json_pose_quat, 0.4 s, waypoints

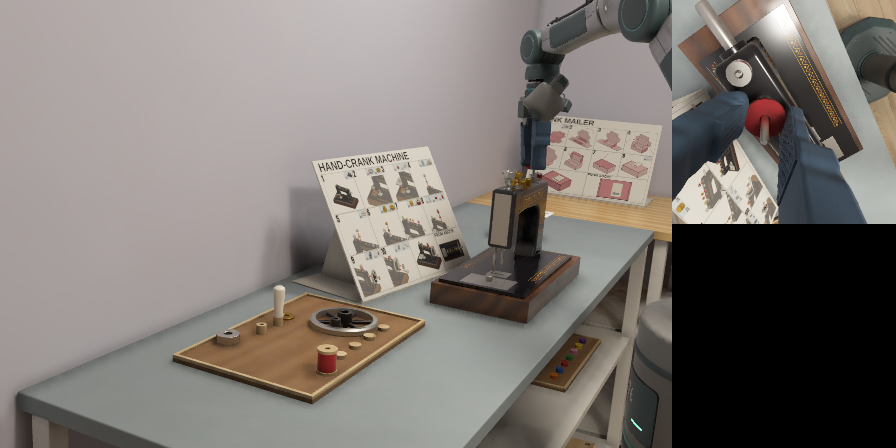R 276 -580 265, -4 12 -99, -32 94 12, 30. Base. Camera 518 1215 521, 10 -97 -23, -99 -12 5
{"arm": {"position": [0.276, -0.580, 0.265], "rotation": [0.010, 0.163, -0.985, -0.060], "gripper": 0.030}, "base": [0.000, 0.000, 0.000]}

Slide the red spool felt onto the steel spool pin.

{"arm": {"position": [0.276, -0.580, 0.254], "gripper": 0.028}}
